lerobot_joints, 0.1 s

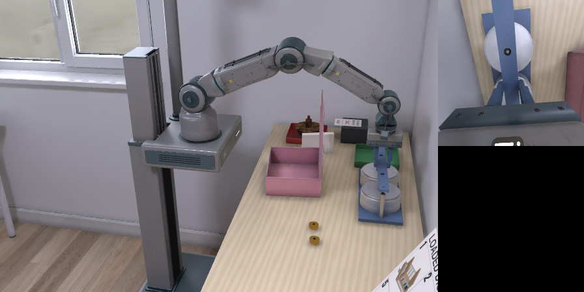R joints 7 59 11 64 -12 58 -86, 721 -12 133, 1 -1 -100, -100 -2 -1, 31. Torso joints 597. Base. Camera 634 -1629 958, -27 86 -43, 96 27 -5
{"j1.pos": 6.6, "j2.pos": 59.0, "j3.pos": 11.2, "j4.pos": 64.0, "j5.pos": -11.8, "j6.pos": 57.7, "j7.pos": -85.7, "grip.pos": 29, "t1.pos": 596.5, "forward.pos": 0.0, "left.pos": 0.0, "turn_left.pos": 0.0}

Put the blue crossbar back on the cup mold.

{"j1.pos": 6.5, "j2.pos": 59.8, "j3.pos": 11.1, "j4.pos": 64.1, "j5.pos": -12.0, "j6.pos": 56.9, "j7.pos": -85.7, "grip.pos": 20, "t1.pos": 596.6, "forward.pos": 0.0, "left.pos": 0.0, "turn_left.pos": 0.0}
